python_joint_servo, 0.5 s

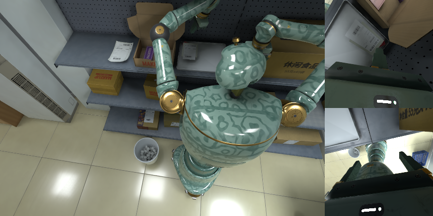R joints 135 35 -96 118 -89 110 -135, 329 -119 1251, 0 0 -100, 0 -100 0, 110. L joints 124 21 -98 75 -135 137 115, 539 179 1269, 16 30 -94, 86 42 28, 0. Torso joints 385. Base. Camera -347 194 1932, 47 11 -87, 14 -99 -5
right.servo_j([2.361, 0.617, -1.680, 2.054, -1.548, 1.928, -2.358])
right.gripper.move(0.110)
left.servo_j([2.160, 0.374, -1.719, 1.309, -2.355, 2.386, 2.014])
left.gripper.move(0.000)
torso.move(0.385)
base.move(0.000, 0.000, 0.000)

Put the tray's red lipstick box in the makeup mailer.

right.servo_j([2.359, 0.616, -1.681, 2.053, -1.548, 1.926, -2.357])
left.servo_j([1.999, 0.257, -1.757, 1.064, -2.469, 2.312, 2.553])
